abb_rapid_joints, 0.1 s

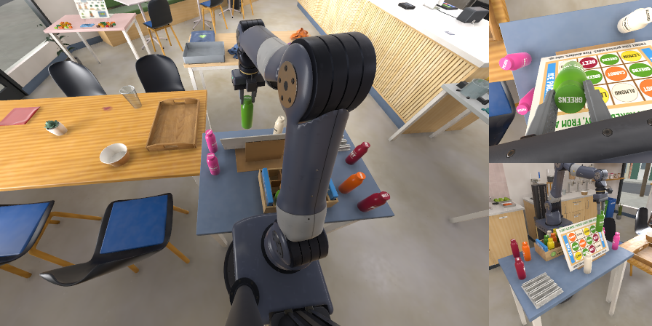R joints -8 29 67 0 76 0, 569 74 1192, 13 2 -99, 14 -99 0, 35. Torso joints 590. Base. Head -6 57. Camera 11 146 1602, 54 -6 -84, -11 -99 0
MoveAbsJ [-8.3,29.2,66.6,-0.2,76.4,0.5], vmax, fine, tool0;
g_MoveTo 35.4;
Set_torso [589.8];
Set_base [0.0,0.0,0.0];
Set_head [-6.2,57.2];

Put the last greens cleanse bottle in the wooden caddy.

MoveAbsJ [-4.8,23.2,68.7,0.0,80.3,-1.6], vmax, fine, tool0;
g_MoveTo 0.3;
Set_base [0.0,-0.1,0.0];
